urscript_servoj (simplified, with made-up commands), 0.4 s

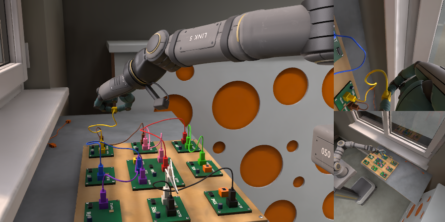R joints -36 83 -83 100 -69 -28 88, 557 -268 954, -5 -72 -69, 100 -9 2, 3, tips 15 27 90, 16 48 92, 6 37 53. Torso joints 582. Base. Camera 580 553 1133, -17 -96 -22, -99 17 -1
servoj([-0.6278, 1.4399, -1.4412, 1.7428, -1.2004, -0.4873, 1.5421])
rq_move(244)
set_thumb([0.015, 0.027, 0.090])
set_index([0.016, 0.048, 0.092])
set_middle([0.006, 0.037, 0.053])
set_torso([0.582])
set_base([0.000, 0.000, 0.0000])

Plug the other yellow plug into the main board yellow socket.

servoj([-0.6167, 1.3591, -1.3894, 1.8243, -1.0839, -0.4597, 1.6513])
rq_move(255)
set_thumb([0.015, 0.031, 0.088])
set_index([0.016, 0.045, 0.090])
